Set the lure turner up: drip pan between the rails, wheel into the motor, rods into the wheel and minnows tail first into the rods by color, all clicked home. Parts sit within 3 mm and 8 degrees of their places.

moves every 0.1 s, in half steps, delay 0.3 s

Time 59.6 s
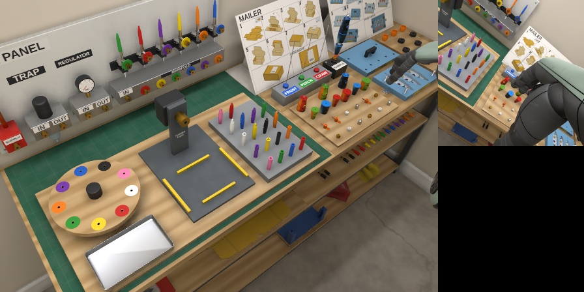C549 R631645425500600500438500579115t519487648i527625649m505626650r484626645e618632341

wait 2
Ri501500500m501500500r500488501
Ri502500500m502500500r500451492
Ri503500500m502500500r502431465
Rm502500500r503443438
Rr504475447
hold
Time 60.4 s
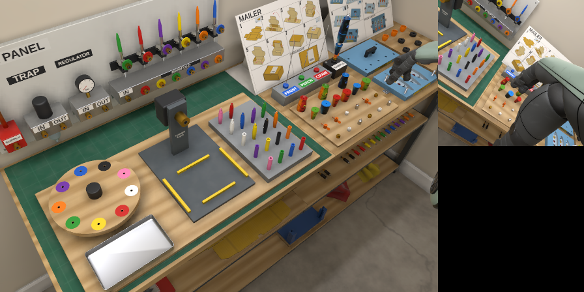C549 R631645425500600500438500579115t519487648i529625649m507626650r483589642e618632341

Rr500500492
hold
B500500501
B501500504
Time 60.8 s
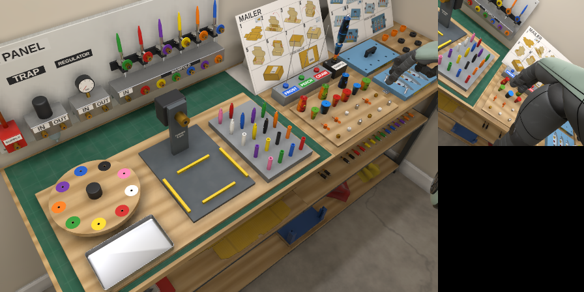C549 R631645425500600500438500579115t519487647i530625649m508626650r487548581e618632341

B502500509
B503500515
B503500519
B504500523
R497500500 B505500527
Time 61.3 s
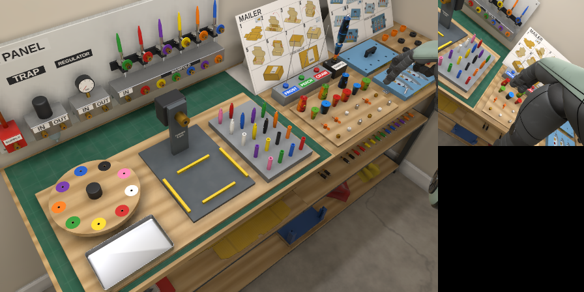C549 R629645426500600500437500578115t519487647i530625649m508626650r487548580e617632341

B506500531
R497500500 B507500535
B508500539
B508500543
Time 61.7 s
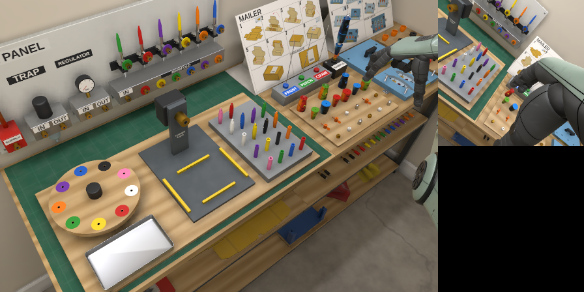C549 R616645430500600500432500573115t519487647i530625649m508626650r487548580e609632345

B509500546
B509500550
B510501553
B511501556
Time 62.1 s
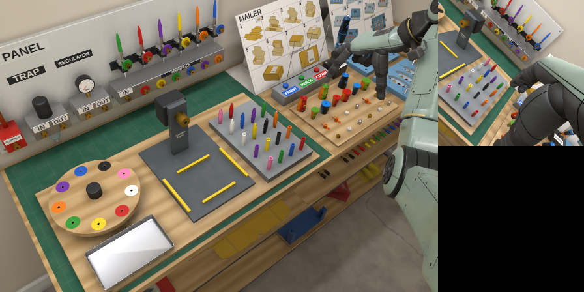C549 R592645435500600500424500565115t519487647i530625649m508626650r487548580e596632349

B511501558
R497500500 B511501560
R498498499 B512501563
B513501565
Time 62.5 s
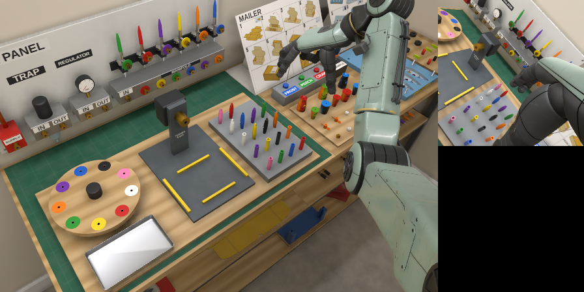C549 R559645436500600500414500552115t519487647i530625649m508626650r487548580e577632352

B513501566
B513501567
B513501568
B513501569
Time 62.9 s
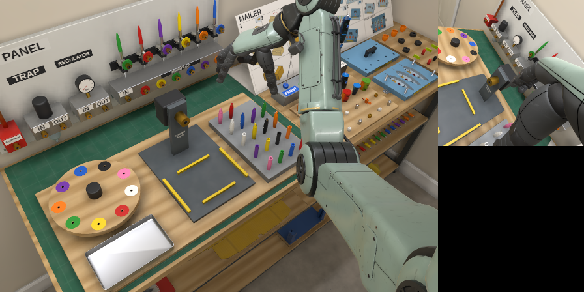C549 R521645431500600500406500534115t519487647i530625649m508626650r487548580e554632352

B513501570
B514501570
B514501570
B513501570
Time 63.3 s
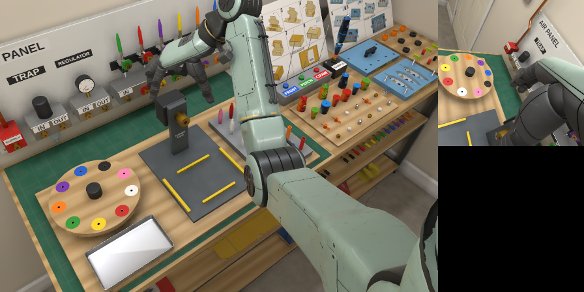C549 R480645417500600500401500514115t519487647i530625649m508626650r487548580e530632346

B513501570
B513501568
B513501566
B512501565
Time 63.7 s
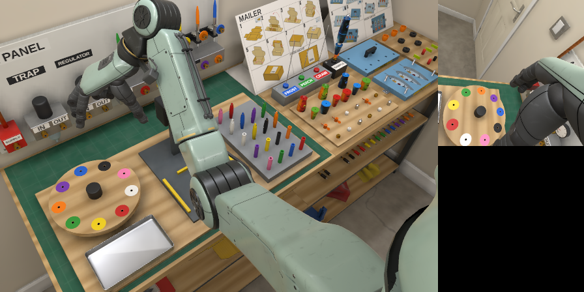C549 R443645394500600500400500492115t519487647i530625649m508626650r487548580e507632336

B512501564
R501500498 B512501562
B511501559
B510501556
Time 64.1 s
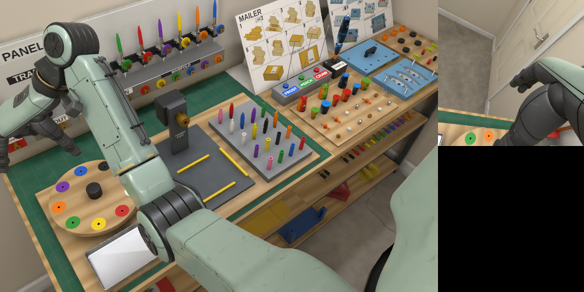C549 R413645365500600500404500471115t519487647i530625649m508626650r487548580e487632321

B510501553
B510501550
R502500501 B509501547
B508501544
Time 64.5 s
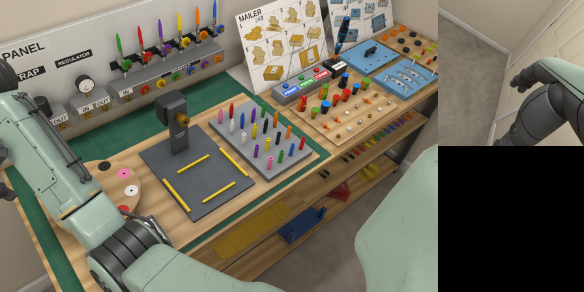C549 R392645334500600500411500454115t519487647i530625649m508626650r487548580e473632305

B508501540
R502498501 B507501536
B506501532
B505501528
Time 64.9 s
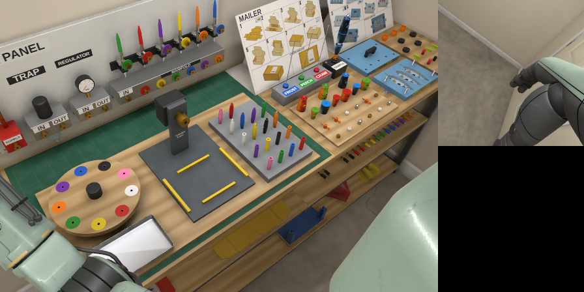C549 R379645307500600500419500442115t519487647i530625649m508626650r487548580e463632290

B504501524
B504501520
B503501516
R500500503 B502501511
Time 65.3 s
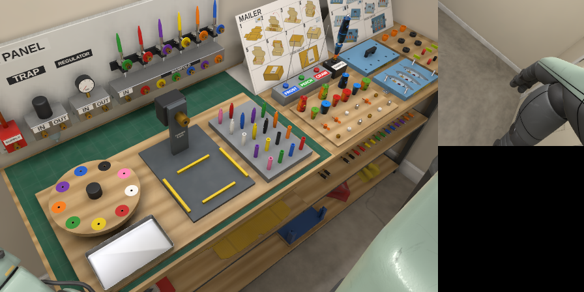C549 R373645288500600500425500434115t519487647i530625649m508626650r487548580e458632279

B501501507
B499501502
B494501497
B486501492
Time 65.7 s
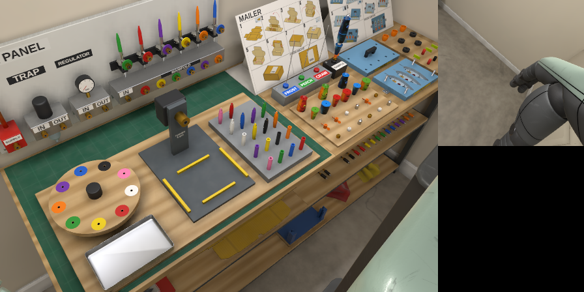C549 R370645278500600500429500430115t519487647i530625649m508626650r487548580e456632274

B476501488
B467501485
B460501482
B454501478
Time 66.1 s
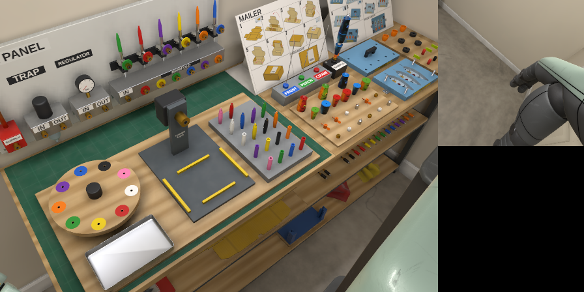C549 R372646283500600500427501431115t519487647i530625649m508626650r487548580e458632278

R502498501 B449501474
B444501470
R503498503 B441501467
B440501465
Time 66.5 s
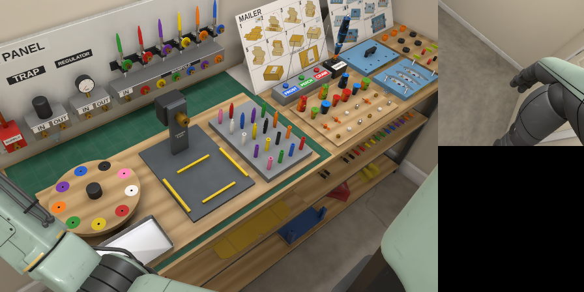C549 R388645308500600500422500437115t519487647i530625649m508626650r487548580e473632296

B440501464
B442501465
R500500497 B445501466
B448501468
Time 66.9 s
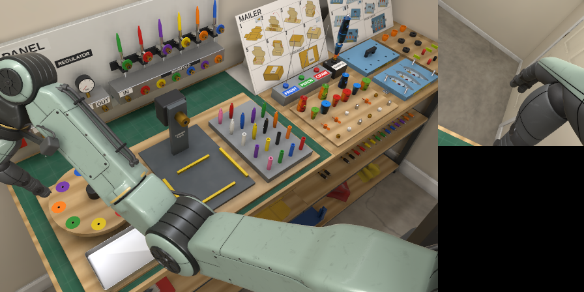C549 R414645342500600500416500446115t519487647i530625649m508626650r487548580e497632320

B453501471
B460501474
B468500479
B476500485
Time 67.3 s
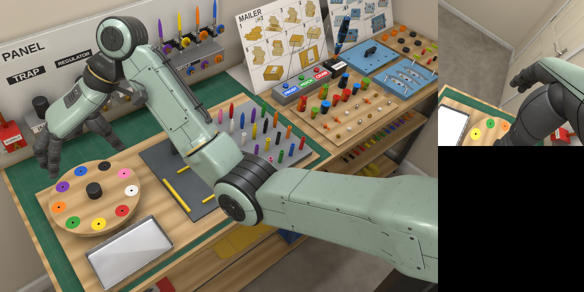C549 R443645372500600500411500455115t519487647i530625649m508626650r487548580e524632342

R494502492 B485500490
B494500494
hold
hold
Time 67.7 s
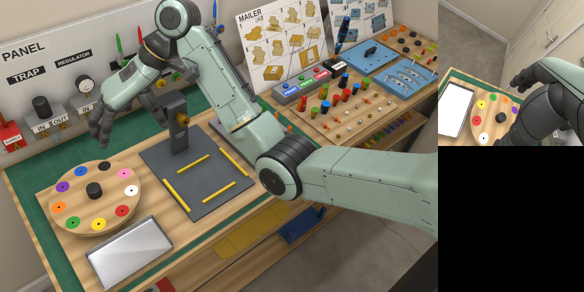C549 R462645388500600500408499460115t519487647i530625649m508626650r487548580e540632353

R498502499 B500500500
R502508501e500510500
R504518501e500520500
R501530498e502532501
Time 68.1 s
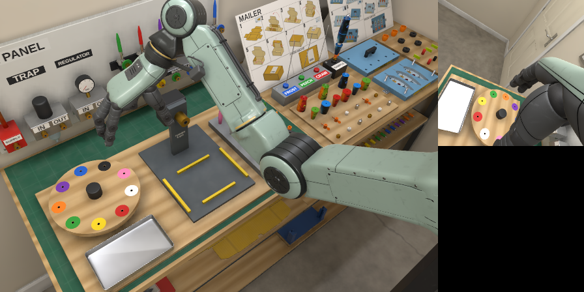C549 R463645389500600500408500461115t519487647i530625649m508626650r487548580e542632354

R498540499e500540500
R498548499e501546498
R500550500e501546498
R502548501e501544498
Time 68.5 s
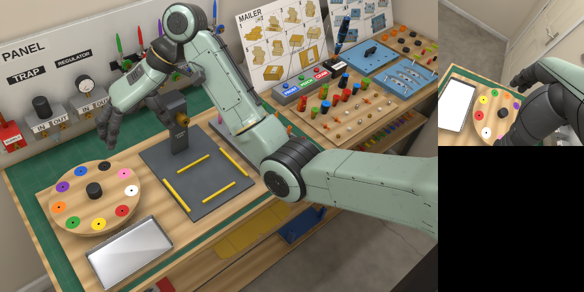C549 R464649389500600500408500461115t519487647i530625649m508626650r487548580e542636354

R500544500e501542498
R500538500e500540500
R500538500e500540500
R500538500e500540500
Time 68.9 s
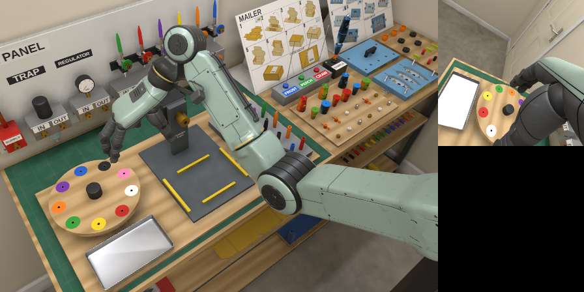C549 R464661389500600500408500461115t519487647i530625649m508626650r487548580e542647354

R500542500e500542500
R501542498e500544500
R501542498e500544500
R500540500e500542500
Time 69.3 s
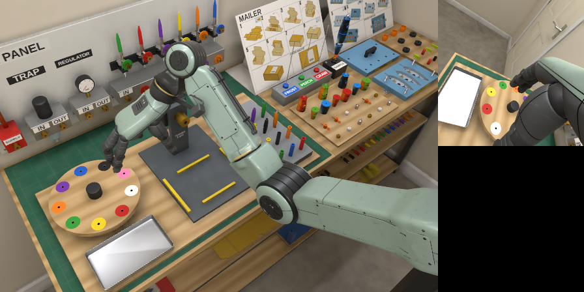C549 R464669389500600500408500461115t519487647i530625649m508626650r487548580e542656354

R500540500e500540500
R500538500e500538500
R500540500e500540500
R500542500e500542500
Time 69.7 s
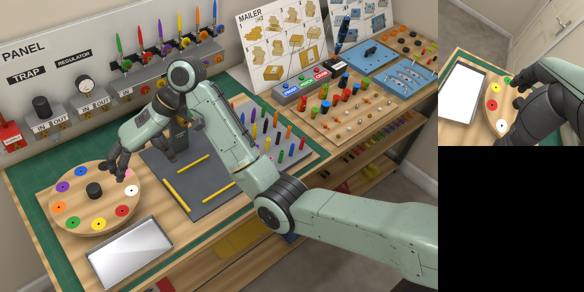C549 R464679389500600500408500461115t519487647i530625649m508626650r487548580e542665354

R500540500e500542500
R500538500e500540500
R501532498e499538502
R501524498e497532503
